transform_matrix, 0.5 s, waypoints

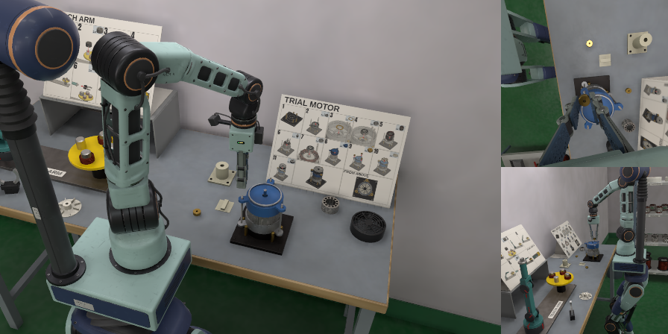R 308 -173 224, 0 0 -100, 98 17 0, 23. Base. Camera -639 -455 1057, 75 21 -63, 29 -96 3
matrix: -0.174 0.985 0.000 0.308 0.985 0.174 -0.003 -0.173 -0.003 0.000 -1.000 0.224; gripper: 0.023
base: 0.000 0.000 0.000

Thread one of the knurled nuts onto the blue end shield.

matrix: -0.173 0.985 0.001 0.308 0.985 0.173 -0.002 -0.175 -0.003 0.001 -1.000 0.214; gripper: 0.013
